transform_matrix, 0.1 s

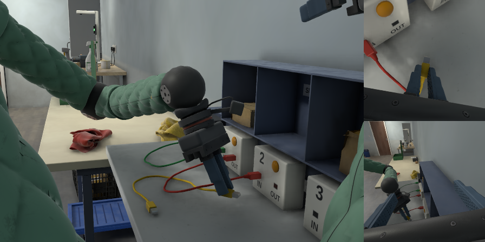R 603 -312 374, 34 93 -16, 93 -31 20, 110. L 564 -96 47, 24 -39 -89, -85 -52 0, 14. Camera 174 -656 327, 46 86 -22, 89 -46 1
right matrix: -0.131 0.931 0.341 0.603 0.219 -0.309 0.926 -0.312 0.967 0.196 -0.163 0.374; gripper: 0.110
left matrix: 0.464 -0.853 0.241 0.564 -0.760 -0.523 -0.386 -0.096 0.455 -0.004 -0.890 0.047; gripper: 0.014

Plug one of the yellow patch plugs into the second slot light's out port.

right matrix: -0.131 0.931 0.341 0.603 0.220 -0.308 0.926 -0.312 0.967 0.196 -0.165 0.374
left matrix: 0.584 -0.755 0.300 0.571 -0.673 -0.656 -0.340 -0.101 0.454 -0.004 -0.891 0.048; gripper: 0.000
